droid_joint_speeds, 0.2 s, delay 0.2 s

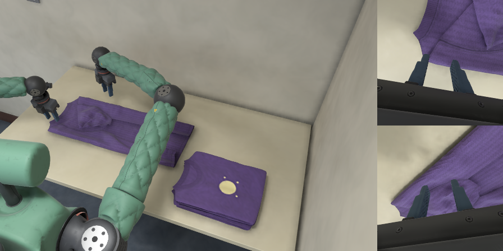R joints 107 5 -106 73 -70 82 -89, 844 182 119, -1 0 -100, -45 -89 1, 40. L joints 126 70 -124 128 94 -77 54, 614 357 84, 12 -3 -99, -1 -100 3, 40. Torso joints 475. Base. Camera -267 -603 1192, 68 21 -71, 33 -94 3

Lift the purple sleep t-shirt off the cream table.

[-0.07, -0.30, 0.02, -0.32, 0.05, 0.02, -0.42, 0.64, -0.18, 0.01, 0.15, -0.04, 0.03, -0.10, -0.03, 0.64, -0.001, 0.000, 0.000, 0.00]
